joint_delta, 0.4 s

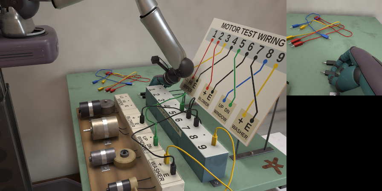R joints 11 81 -6 65 -133 -74 75, 499 8 14, -53 16 -83, 30 95 0, 0, tips 16 37 122, 16 58 123, 7 44 72, -10 40 64, -21 39 57. Torso joints 799. Base. Camera 147 -930 489, 30 85 -43, 94 -33 0

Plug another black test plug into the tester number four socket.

R520495514527526542507500t501508498i501493498m500500495r500500495l501501497 B500500500
